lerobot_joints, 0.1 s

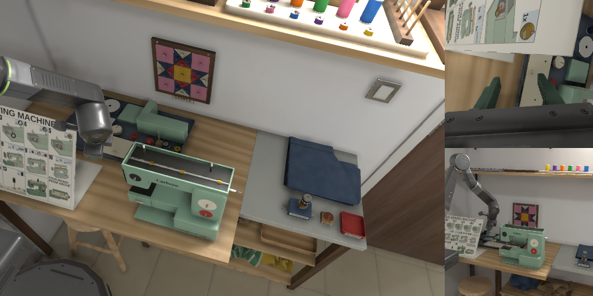R joints 31 36 96 36 50 17, 459 -186 175, 28 35 -89, 89 25 38, 60. Torso joints 526. Base. Camera -12 -621 892, 64 5 -77, 22 -97 12
{"j1.pos": 31.0, "j2.pos": 36.4, "j3.pos": 95.7, "j4.pos": 35.6, "j5.pos": 50.0, "j6.pos": 16.8, "grip.pos": 54, "t1.pos": 525.5, "forward.pos": 0.0, "left.pos": 0.0, "turn_left.pos": 0.0}

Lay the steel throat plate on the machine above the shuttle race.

{"j1.pos": 23.4, "j2.pos": 40.6, "j3.pos": 87.6, "j4.pos": 25.0, "j5.pos": 55.9, "j6.pos": 14.4, "grip.pos": 54, "t1.pos": 525.5, "forward.pos": 0.0, "left.pos": 0.0, "turn_left.pos": 0.0}
